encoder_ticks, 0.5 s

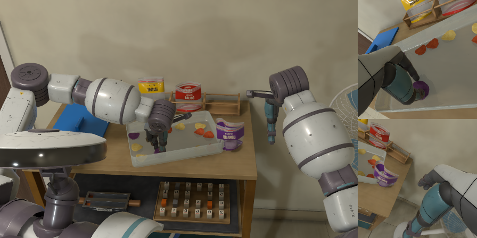R joints 116 67 -52 107 -102 86 -155, 741 -373 227, 0 0 -100, 98 20 0, 119, tips 21 -14 152, 30 130 154, 6 130 155. L joints 141 26 -107 109 75 -99 133, 722 39 26, -4 -4 -100, -61 -79 6, 12, tips 22 -35 153, 23 -81 155, 9 -54 93. Torso joints 283. Camera -256 -485 947, 75 33 -58, 38 -93 -4
3369,2806,1456,3267,886,3021,285,119,21,-14,152,30,130,154,6,130,155,3652,2339,831,3283,2904,919,3558,12,22,-35,153,23,-81,155,9,-54,93,283

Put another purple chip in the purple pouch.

3369,2806,1456,3267,886,3022,285,119,21,-14,152,30,130,154,6,130,155,3655,2329,825,3290,2893,906,3574,6,22,-39,153,24,-77,155,9,-54,93,283
